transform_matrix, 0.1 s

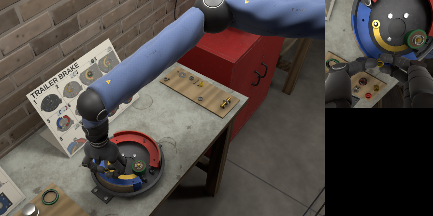R 905 101 100, 0 1 -100, -99 -16 -1, 4, tips 0 -15 158, 15 11 159, -15 12 160. Base. Camera 519 645 1140, 21 -63 -74, -95 -30 -1
matrix: 0.162 -0.987 0.004 0.905 -0.987 -0.162 0.011 0.101 -0.010 -0.006 -1.000 0.100; gripper: 0.004; thumb: 0.000 -0.015 0.158; index: 0.015 0.011 0.159; middle: -0.015 0.012 0.160
base: 0.000 0.000 0.000

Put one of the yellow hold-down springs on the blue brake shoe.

matrix: 0.162 -0.987 0.004 0.906 -0.987 -0.162 0.010 0.102 -0.010 -0.005 -1.000 0.098; gripper: 0.000; thumb: 0.000 -0.013 0.156; index: 0.015 0.009 0.158; middle: -0.015 0.009 0.158
